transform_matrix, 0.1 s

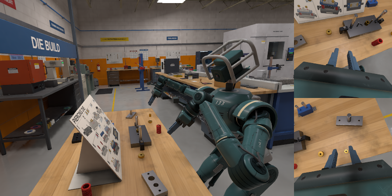R 411 -405 113, 52 -5 -86, -10 -100 -1, 36. L 408 121 117, 56 -33 -76, -51 -86 -1, 29. Base. Camera 630 804 445, -16 -96 -23, -98 17 -4
right matrix: 0.851 -0.097 0.515 0.411 -0.086 -0.995 -0.046 -0.405 0.517 -0.005 -0.856 0.113; gripper: 0.036
left matrix: 0.652 -0.507 0.564 0.408 -0.387 -0.862 -0.327 0.121 0.652 -0.005 -0.759 0.117; gripper: 0.029
base: 0.000 0.000 0.000

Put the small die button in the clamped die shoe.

right matrix: 0.845 -0.226 0.484 0.412 -0.194 -0.974 -0.116 -0.410 0.498 0.005 -0.867 0.069
left matrix: 0.655 -0.509 0.559 0.408 -0.391 -0.861 -0.326 0.122 0.647 -0.005 -0.762 0.117
base: 0.000 0.000 0.001
